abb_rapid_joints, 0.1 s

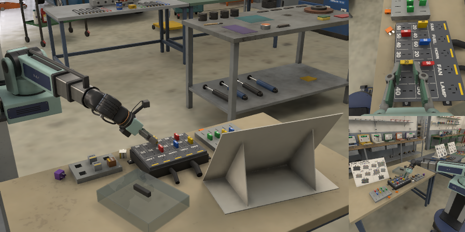R joints 74 86 68 68 42 -75 -80, 370 -573 84, 68 -1 -73, -2 -100 0, 28. Torso joints 602. Base. Camera -210 -1816 812, 44 79 -42, 87 -49 -2
MoveAbsJ [73.8,86.0,68.1,68.1,42.0,-75.5,-80.0], vmax, fine, tool0;
g_MoveTo 27.7;
Set_torso [601.7];
Set_base [0.0,0.0,0.0];

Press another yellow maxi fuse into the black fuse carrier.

MoveAbsJ [73.5,84.5,69.8,69.8,41.4,-74.4,-80.5], vmax, fine, tool0;
g_MoveTo 0.0;
Set_base [-0.2,0.0,0.0];
